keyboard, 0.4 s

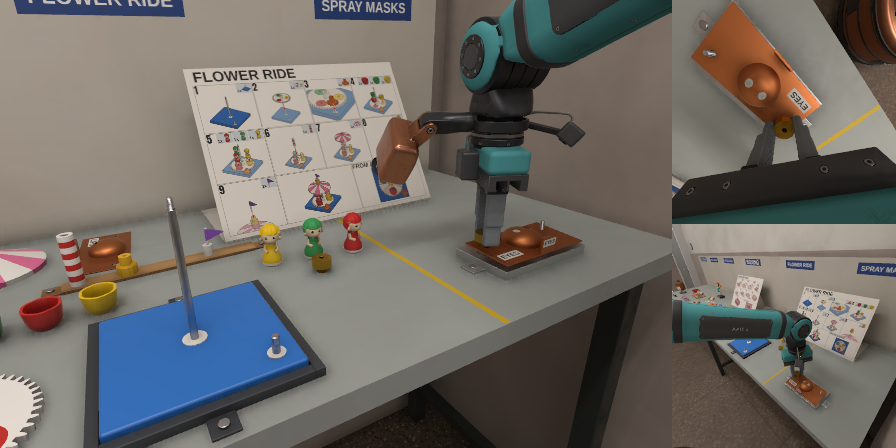R 199 219 524, 0 100 0, -3 0 -100, 26. Camera 263, -1 36 93, 100 3 0

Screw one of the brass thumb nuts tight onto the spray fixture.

> e47 x26
